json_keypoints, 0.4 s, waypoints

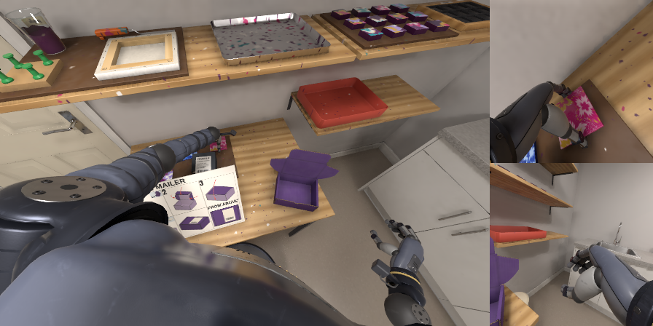R 369 -340 240, 68 18 -71, 67 -55 50, 37, tips 15 21 124, 21 73 126, 4 73 125, -12 74 122, -27 75 110. L 632 405 21, 0 2 -100, -85 -52 -1, 95, tips 15 9 124, 24 -101 125, 7 -102 125, -9 -41 58, -21 -40 53. Base. Head 22 58. Camera 114 25 795, 49 20 -85, 37 -93 0
{"right": {"points": [286.8, -362.5, 325.3, 349.6, -324.5, 226.0, 387.9, -356.3, 254.7], "thumb": [14.8, 20.5, 124.0], "index": [21.1, 72.9, 125.6], "middle": [3.7, 72.9, 125.3], "ring": [-12.4, 73.6, 122.1], "little": [-27.1, 75.2, 109.6]}, "left": {"points": [632.4, 402.4, 141.3, 582.9, 374.6, 20.9, 681.2, 434.8, 21.8], "thumb": [14.6, 8.9, 124.0], "index": [24.1, -101.0, 125.1], "middle": [6.8, -101.9, 125.3], "ring": [-9.5, -41.2, 58.2], "little": [-21.4, -40.4, 52.7]}, "base": [0.0, 0.0, 0.000], "head": [0.383, 1.014]}

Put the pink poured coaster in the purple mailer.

{"right": {"points": [287.1, -362.2, 325.3, 350.0, -324.4, 226.2, 388.0, -356.0, 254.7], "thumb": [14.7, 20.3, 124.0], "little": [-27.1, 75.4, 109.6]}, "left": {"points": [631.2, 402.8, 153.1, 587.7, 379.8, 32.9, 673.5, 430.4, 33.4], "thumb": [15.5, -6.3, 127.5], "index": [22.7, -89.1, 127.0], "middle": [5.7, -97.0, 126.0], "ring": [-10.5, -42.0, 56.7], "little": [-21.6, -42.1, 51.1]}}
